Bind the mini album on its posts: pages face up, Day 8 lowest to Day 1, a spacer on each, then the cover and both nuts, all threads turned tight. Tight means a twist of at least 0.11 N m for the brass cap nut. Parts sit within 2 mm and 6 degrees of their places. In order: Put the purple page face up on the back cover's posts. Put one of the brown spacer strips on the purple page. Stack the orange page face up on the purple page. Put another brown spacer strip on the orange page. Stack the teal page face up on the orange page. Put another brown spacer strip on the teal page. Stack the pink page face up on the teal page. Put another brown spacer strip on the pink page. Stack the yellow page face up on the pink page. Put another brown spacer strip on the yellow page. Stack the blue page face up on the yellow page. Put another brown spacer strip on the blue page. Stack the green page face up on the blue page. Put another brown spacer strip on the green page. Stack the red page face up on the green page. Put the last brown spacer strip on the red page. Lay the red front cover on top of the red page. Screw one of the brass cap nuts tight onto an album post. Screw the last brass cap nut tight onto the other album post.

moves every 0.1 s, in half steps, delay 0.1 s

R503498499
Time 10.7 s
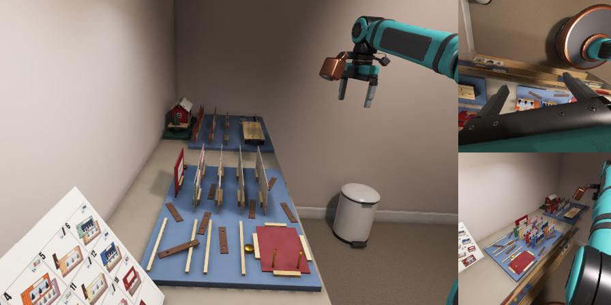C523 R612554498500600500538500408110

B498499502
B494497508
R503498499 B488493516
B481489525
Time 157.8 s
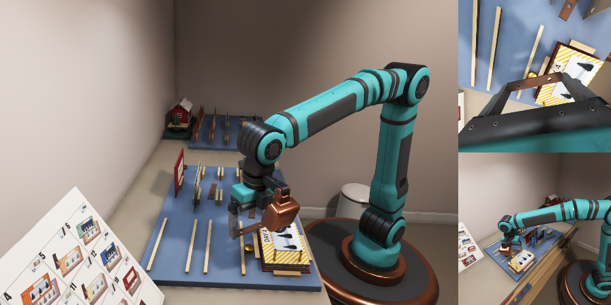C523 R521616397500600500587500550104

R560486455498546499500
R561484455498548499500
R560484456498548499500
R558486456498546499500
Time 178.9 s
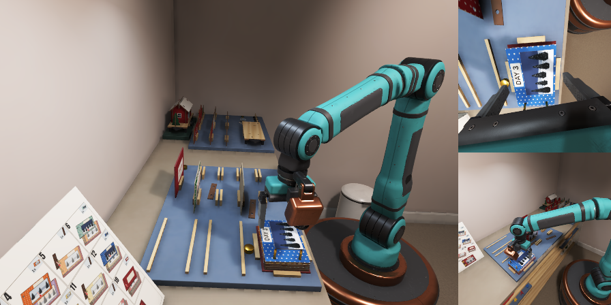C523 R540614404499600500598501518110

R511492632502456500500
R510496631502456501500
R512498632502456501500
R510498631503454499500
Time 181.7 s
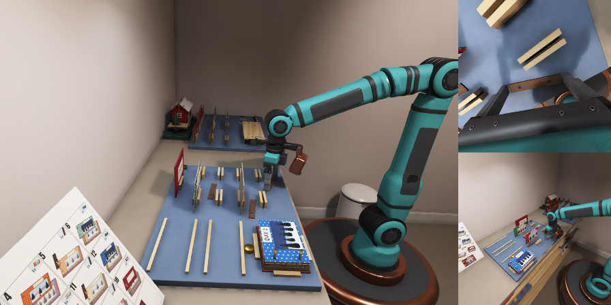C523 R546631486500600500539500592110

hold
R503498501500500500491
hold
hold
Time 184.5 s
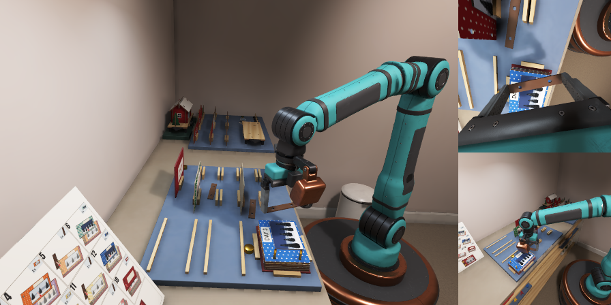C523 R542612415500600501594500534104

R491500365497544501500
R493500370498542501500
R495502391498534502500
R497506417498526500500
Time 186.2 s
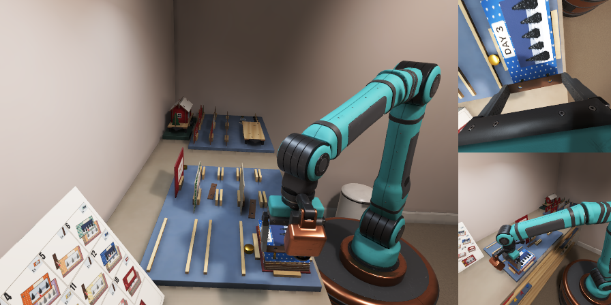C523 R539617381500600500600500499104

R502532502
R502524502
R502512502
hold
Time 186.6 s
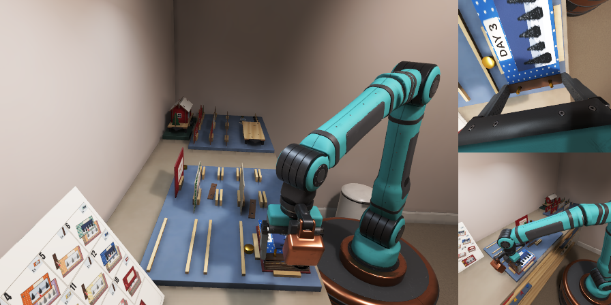C523 R540623381500600500600500499104

R500500502
hold
hold
hold
R502498502500498500510
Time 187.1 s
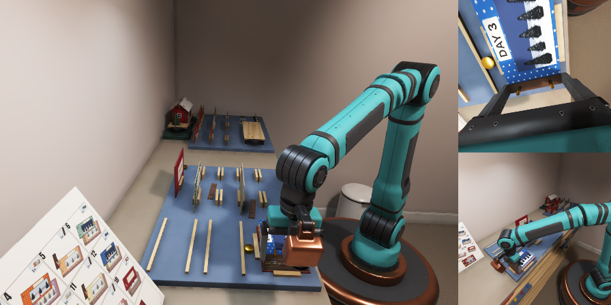C523 R539623381500600500600500499104

hold
hold
hold
hold
hold
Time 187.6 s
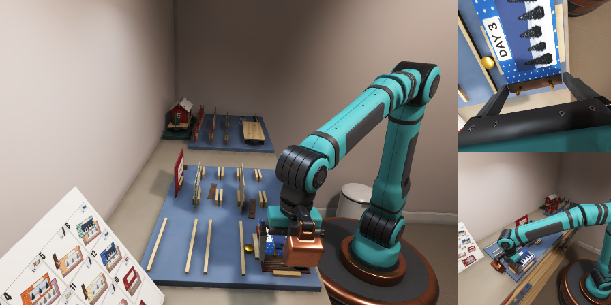C523 R539623381500600500600500500110

hold
R502488502
R502474502
R500442504
R496416510500500500460
R486406534500502500460
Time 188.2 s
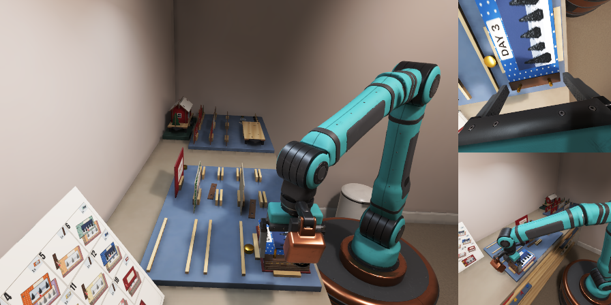C523 R539620381500600500600500500110

R474414560500502500460
R460430588500500500460
R451444604500500500466
R445454612
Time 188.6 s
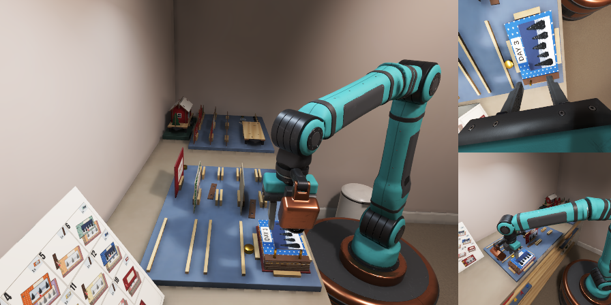C523 R535605390500600499600500499037

R443458616
R437466615
R431476615
R423488611
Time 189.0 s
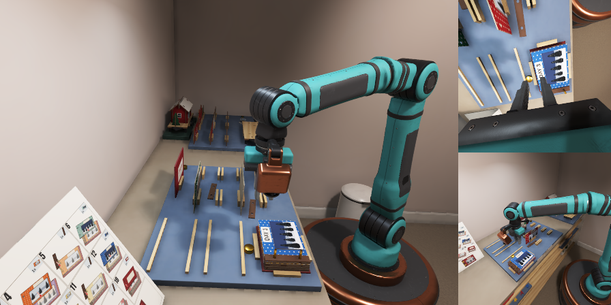C523 R525598409500600499600500499024

R419494609
R413496605
R409498601
R403498595
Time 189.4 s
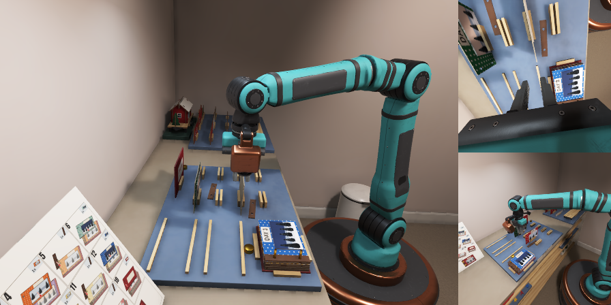C523 R511596428500600499600500499024

R399498591
R397498587502502502500
R399500583
R417506569
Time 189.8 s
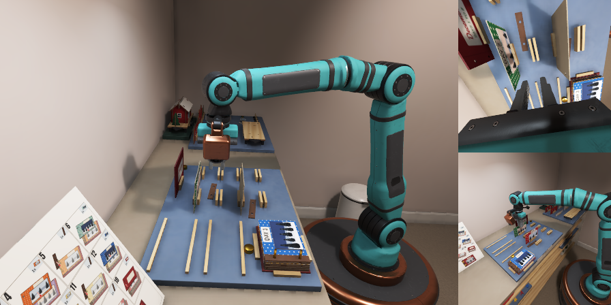C523 R493596444501600499600499499024

R439514551
R467514529
R486512514
hold
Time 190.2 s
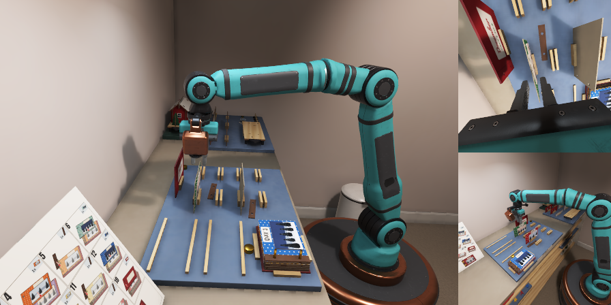C523 R481598454500600500600500498024

hold
hold
hold
R502506502
R504516502
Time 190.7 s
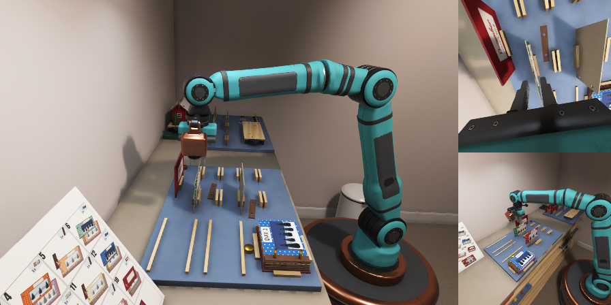C523 R480599454500600500600500498024

R504532502
R504542502
R502540502
R502528502
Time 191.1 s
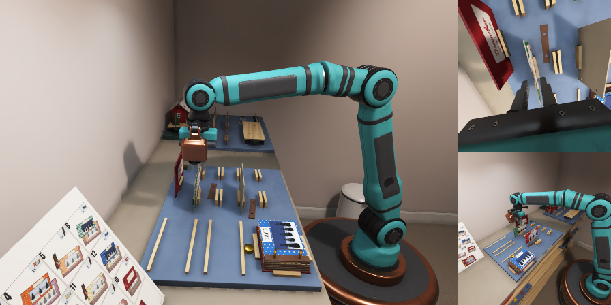C523 R481604454500600500600500498024

R502512502
hold
hold
R502498502500500500476
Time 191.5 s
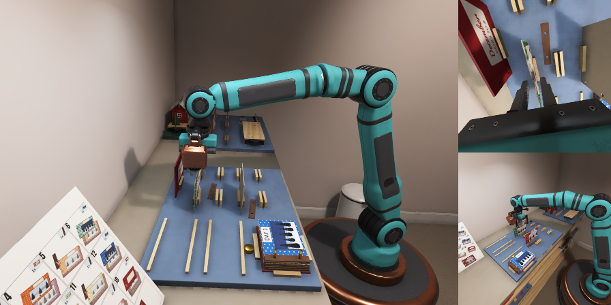C523 R481608454500600500600500498024

hold
hold
hold
hold
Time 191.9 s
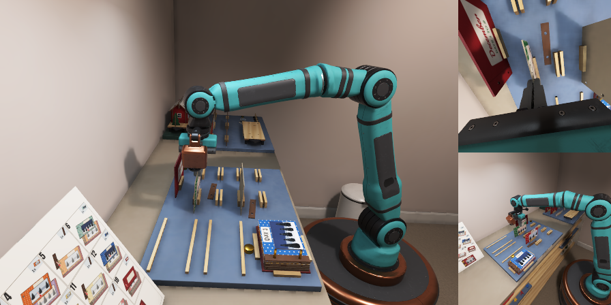C523 R480608454499600500600501498001

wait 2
R502490502
R502480502
R502456502
R502434500498502498500
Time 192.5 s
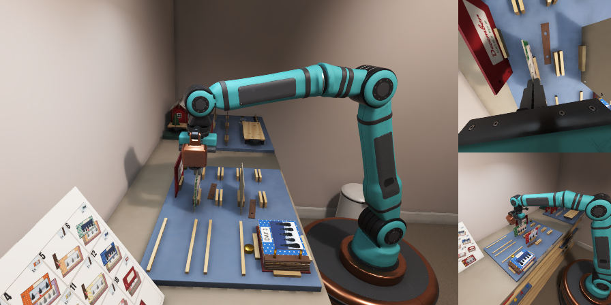C523 R480607454499600500600501498001

R504410496494506492500
R504396490490512488500
R505392482483518480500
R506398470481522475500
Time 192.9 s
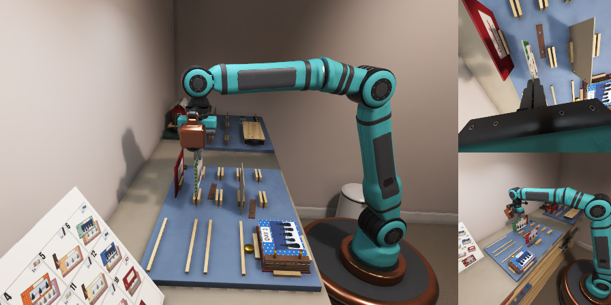C523 R481591453504600496600496494001

R512420449480526471500
R514448426478526468500
R520472404479526467500
R521488392480526467500
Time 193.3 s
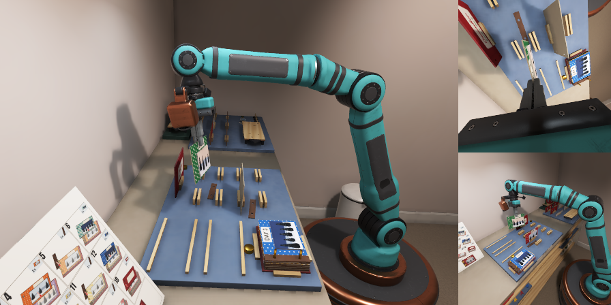C523 R483578443519597482596478480001

R522496387482526465500
R522498385483524465500
R521500387483524463500
R521506392483524463500
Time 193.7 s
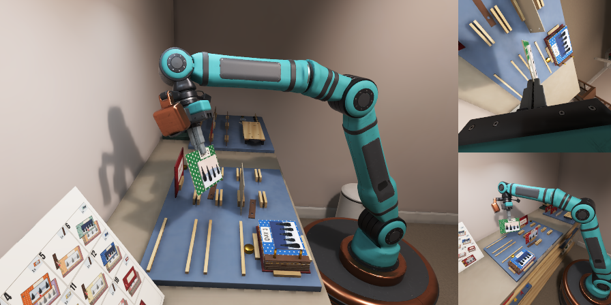C523 R486578423534589469585457470001

R518526410486524463500
R515552431487522462500
R510582454486522460500
R506600472486520460500
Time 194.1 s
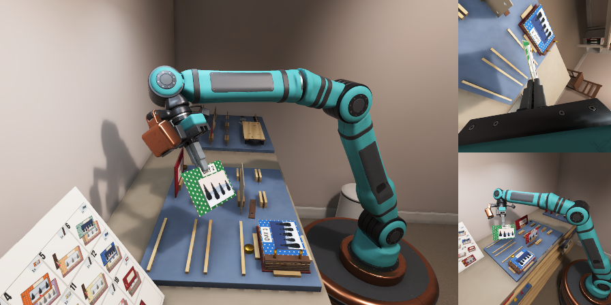C523 R489584408547576456568437464001

R505610484489520460500
R504614488491516463500
R505608489492512471500
R504596495495508481500
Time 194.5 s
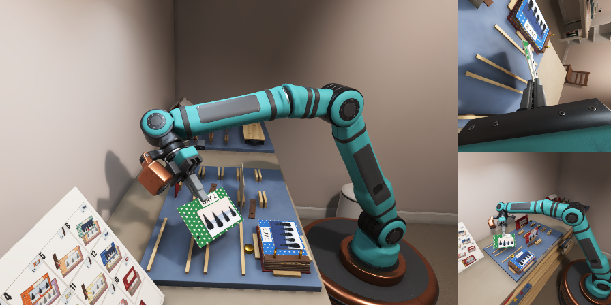C523 R489603404558561446547421462001

R502570499
R503540503499502496500
R501516501
hold
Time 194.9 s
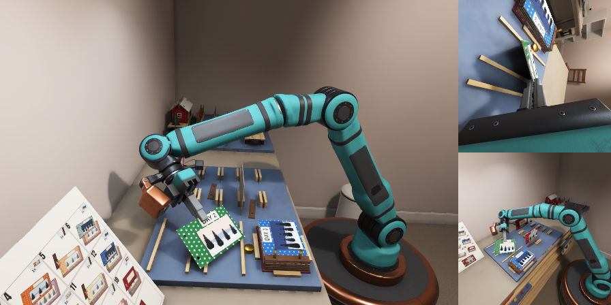C523 R489615403561556443541417462001

R501500501
hold
hold
R501496501500500500540
R501496501500500500540
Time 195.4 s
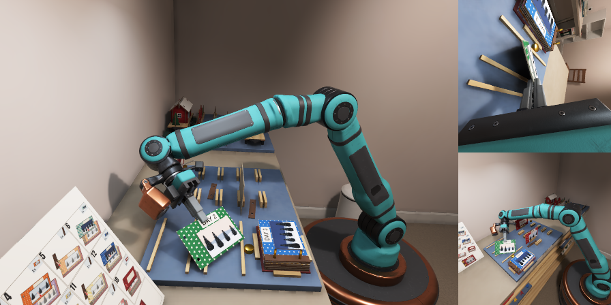C523 R489616403561556443541417462001

R501498501500500500540
R503498503500500500540
R503498503500500500540
R501496501499500501540
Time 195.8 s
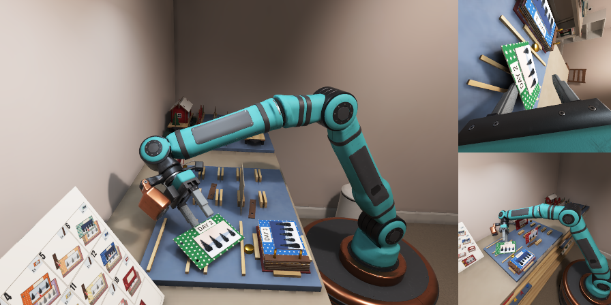C523 R489616403561556443541417462080

hold
hold
R497502503501500501500
R497500503504500504500
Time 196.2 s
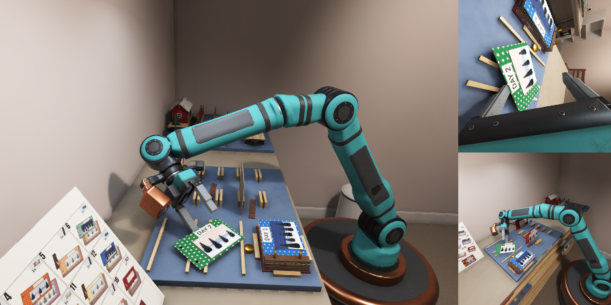C523 R490615403561555443541417462108

R494500500508500509500
R493502496514500517500
R495504489522500526500
R496506482527500532500
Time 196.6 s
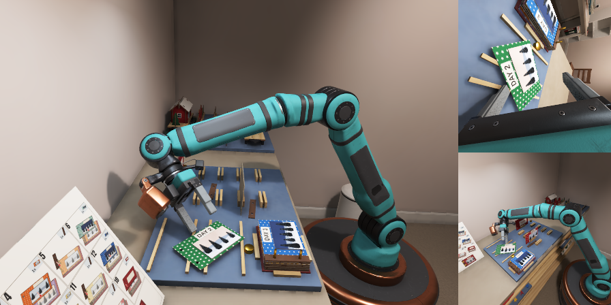C523 R488616403558562447545421458109

R498506477529500533500
R499506479530500535500
R499506479532500533500
R499506479531500534500
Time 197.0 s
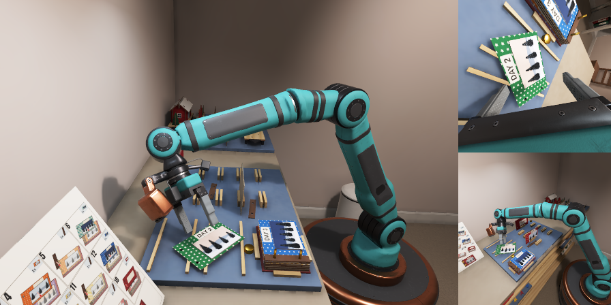C523 R488618399544580459559440445110

R498506477531500534500
R498508477530500535500
R499506482530500535500
R500506486530500535500
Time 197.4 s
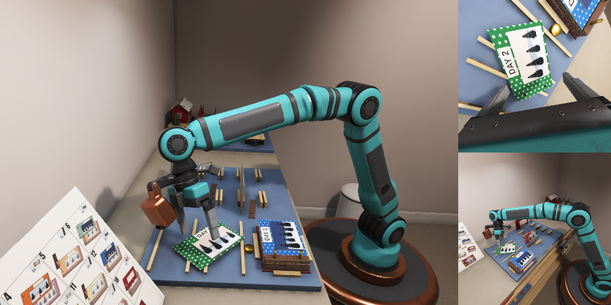C523 R487620394526594476568465436110

R500506492529500533500
R500506494527500532500
R500502500525500526500
R503502503518500519500
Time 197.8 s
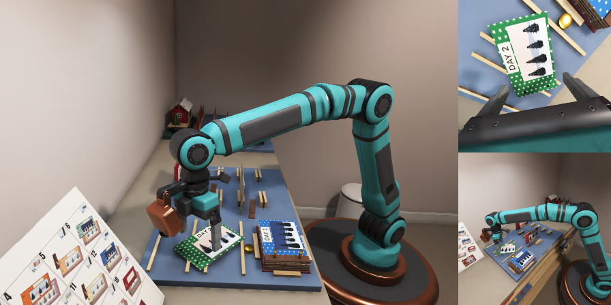C523 R487621393507600493573490432110

R501500501511500512500
hold
hold
hold
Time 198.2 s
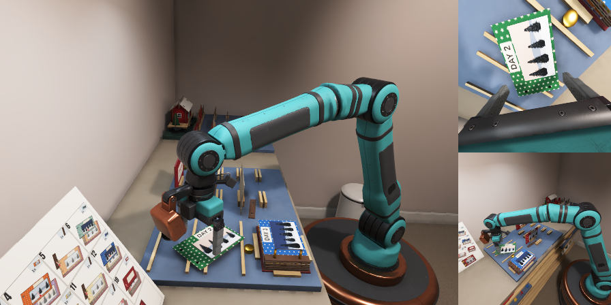C523 R487622393500600500573500432110

R503504503
R503510503
R501522501
R500528500
R500530500
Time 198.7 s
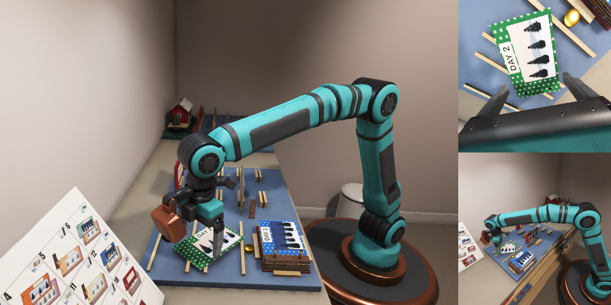C523 R487624393500600500573500432110

R501526501
R503518503
R503510503
hold
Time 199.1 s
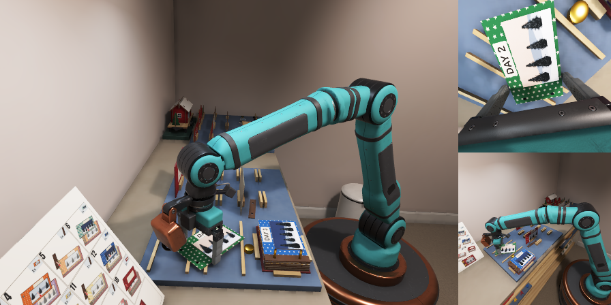C523 R487629392500600500573500432110

R501498501
R501498501500500500490
hold
hold
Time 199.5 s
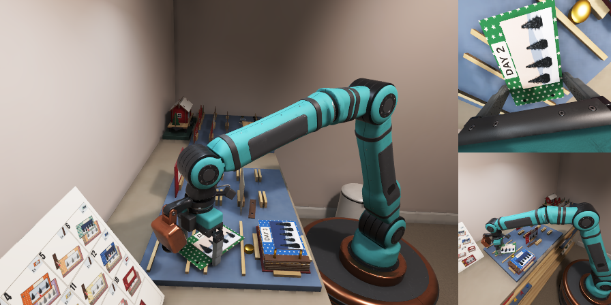C523 R487630393500600500573500432104

hold
R501496501500500500493
R501496501500500500504
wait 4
R501490501
R504478502
R511452498500496500500
R524430494500490500500
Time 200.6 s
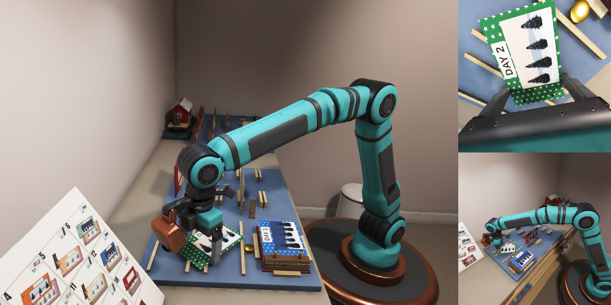C523 R487629392500600500573500432104

R546412485500478500500
R568406477500468500500
R586408472500462500500
R595418474500458500500
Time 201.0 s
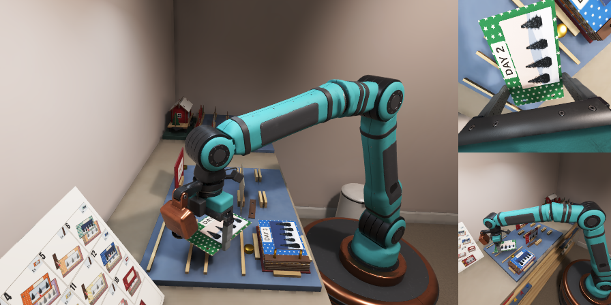C523 R494616390500600500580500440104

R605440481500458500500
R615462492500458500500
R621492506499458498500
R620512520499456498500
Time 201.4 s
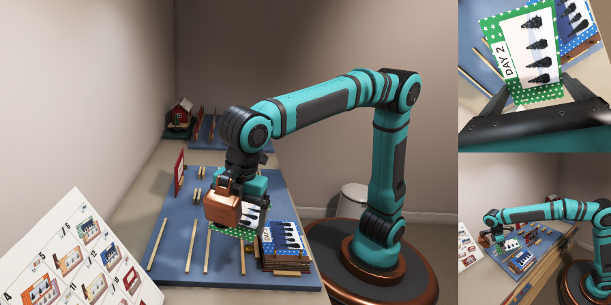C523 R511605386499600501593501463104

R616534531499456498500
R607544539500460498500
R586544535500468498500
R562536529500476498500
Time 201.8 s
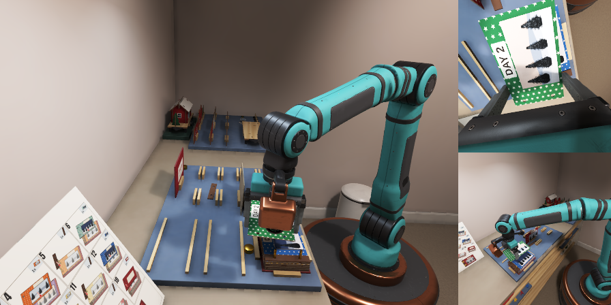C523 R532609390500600500599500488104

R533524516
R514512508
hold
hold
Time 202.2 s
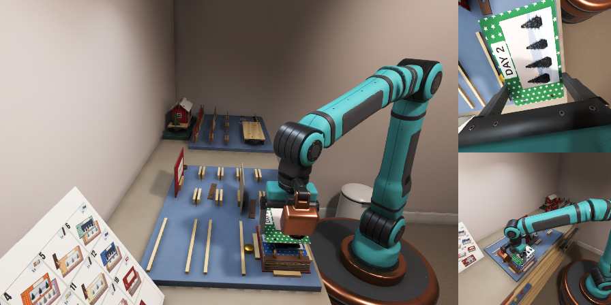C523 R540615394500600500600500499104

hold
R502496498
R502498492500500502500
R502500482
R502502478
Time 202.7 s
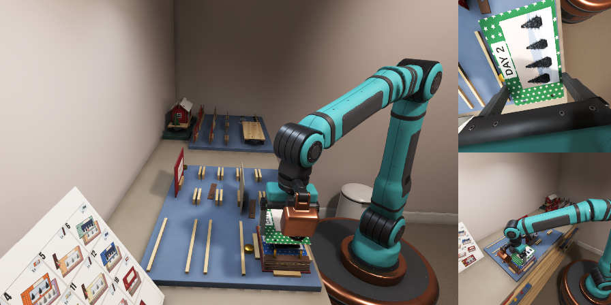C523 R540615393500600500600500499104

R502504482
R502508490
R502512496
R502516500
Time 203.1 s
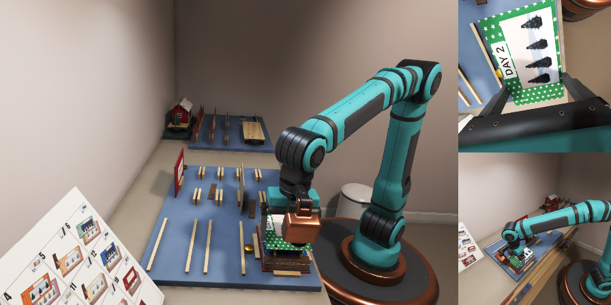C523 R539616389500600500600500499104

R502524500
R500528502
R500526502
R500518502
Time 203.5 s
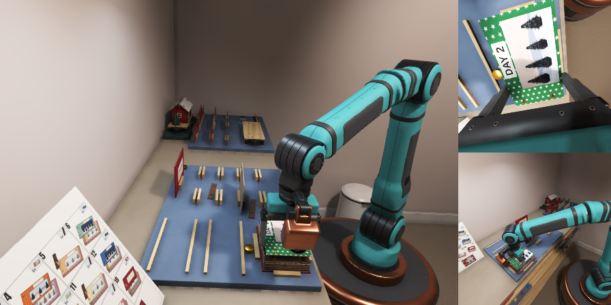C523 R540621389500600500600500499104

R502508502
R502502502
hold
hold
R502498502500498502510
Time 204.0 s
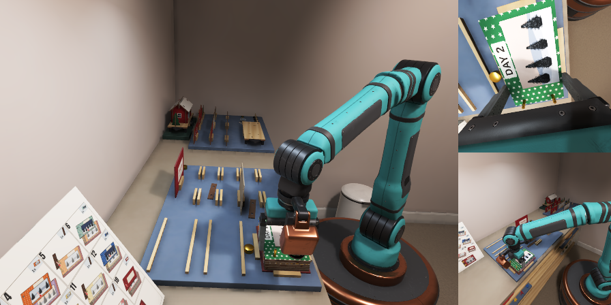C523 R539623389500600500600500499104

hold
hold
hold
hold
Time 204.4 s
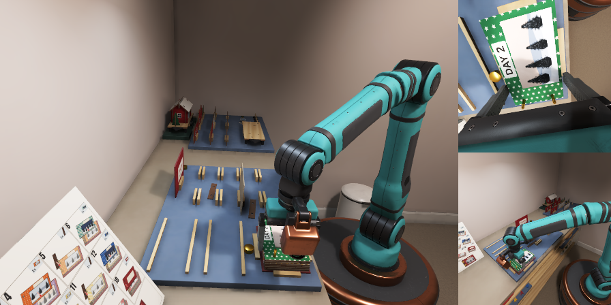C523 R539623389499600500600501500110

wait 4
R502488502
R500474502
R500444504
R494420506500502500460
R476410520500502500460
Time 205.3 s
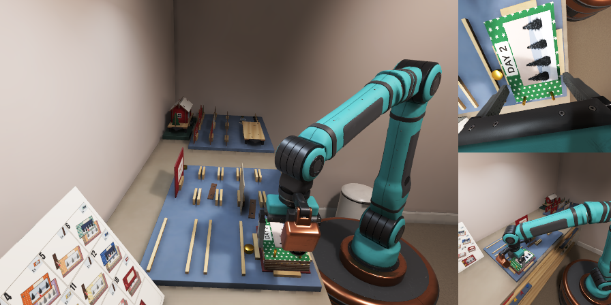C523 R539620389499600500600501500110

R452418536500502500460
R425436553500502500460
R407450565500502500472
R399458572500502500500
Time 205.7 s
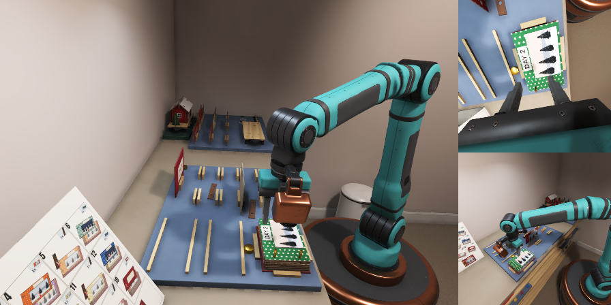C523 R532606394499600500600501498041

R397462576500504500500
R404468582
R410476591500504500500
R422486603
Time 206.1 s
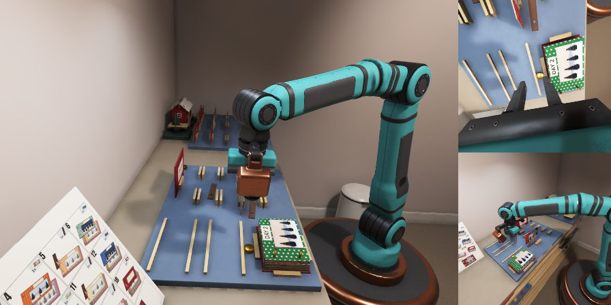C523 R514599407500600500600500496034

R430492611
R439504615502504502500
R447514615
R462532616502504500500
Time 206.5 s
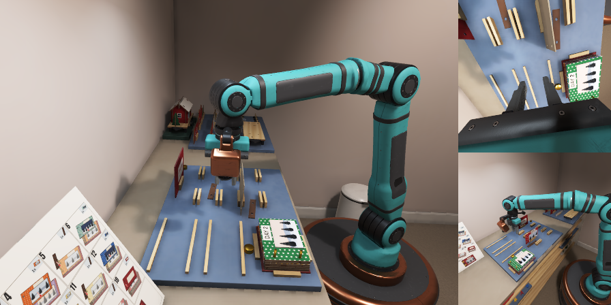C523 R501598425500600500600500495034

R475548616500502500500
R483560615500504500500
R490566613
R490566611
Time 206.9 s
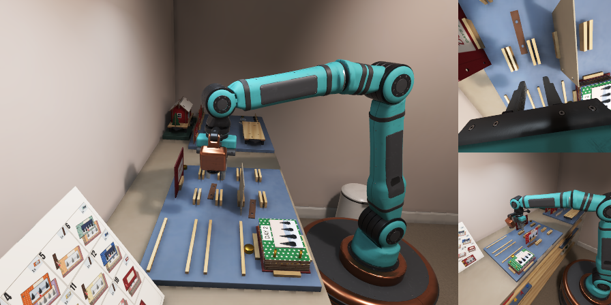C523 R495606446500600500600500493034

R492566607500502502500
R493560589
R495552565502502500500
R497534536502502500500
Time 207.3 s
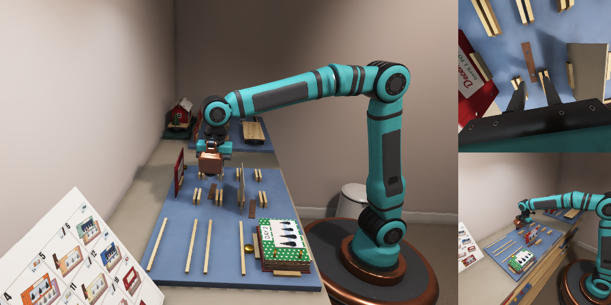C523 R493618464500600499600500491034

R501522516
hold
hold
hold
